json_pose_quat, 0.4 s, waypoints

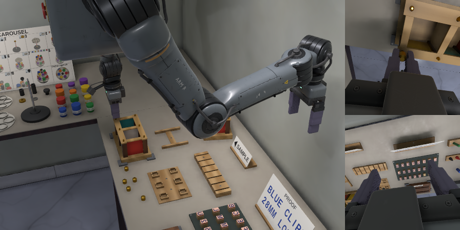R 546 -97 368, 0 0 -100, 0 -100 0, 94. L 93 508 116, 0 0 -100, 0 -100 0, 15. Base. Camera -82 -958 1035, 23 81 -54, 96 -29 -3
{"right": {"position": [0.546, -0.097, 0.368], "rotation": [0.000, -1.000, 0.000, 0.000], "gripper": 0.094}, "left": {"position": [0.093, 0.508, 0.116], "rotation": [0.000, -1.000, -0.002, 0.001], "gripper": 0.015}, "base": [0.000, 0.000, 0.000]}

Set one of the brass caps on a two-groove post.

{"left": {"position": [0.093, 0.509, 0.113], "gripper": 0.000}}
